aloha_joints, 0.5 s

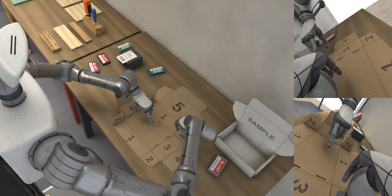R joints 38 42 -41 88 88 -61 -50, 640 -177 62, 2 12 -99, 16 98 12, 11, tips 17 31 122, 18 70 124, 7 47 80, -11 43 72. L joints 34 31 -52 106 54 -61 -12, 556 22 54, 0 -2 -100, -27 96 -2, 65, tips 10 4 134, 16 -107 136, 7 -47 80, -11 -44 71. Torso joints 794. Base. Camera 61 -603 1176, 41 49 -77, 79 -61 3
[0.600, 0.543, -0.906, 1.850, 0.944, -1.069, -0.214, 0.62, 0.010, 0.004, 0.134, 0.016, -0.107, 0.136, 0.007, -0.047, 0.080, -0.011, -0.044, 0.071, 0.662, 0.734, -0.720, 1.539, 1.535, -1.062, -0.874, 0.10, 0.017, 0.031, 0.122, 0.018, 0.070, 0.124, 0.007, 0.047, 0.080, -0.011, 0.043, 0.072, 0.794, 0.000, 0.000, 0.000]

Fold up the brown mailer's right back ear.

[0.569, 0.517, -0.933, 1.768, 0.926, -1.001, -0.272, 0.62, 0.010, 0.004, 0.134, 0.016, -0.107, 0.136, 0.007, -0.047, 0.080, -0.011, -0.044, 0.072, 0.695, 0.701, -0.692, 1.379, 1.615, -1.100, -1.034, 0.11, 0.016, 0.031, 0.122, 0.017, 0.070, 0.123, 0.007, 0.047, 0.081, -0.011, 0.043, 0.072, 0.794, 0.000, 0.000, 0.000]
